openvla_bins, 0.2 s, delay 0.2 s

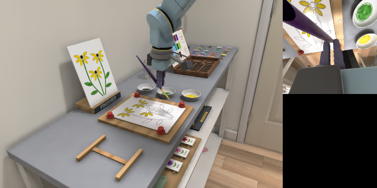R 61 -35 663, -1 88 48, 50 -41 76, 7. Camera 355, -5 -90 -44

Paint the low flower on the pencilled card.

153 123 150 128 128 128 0
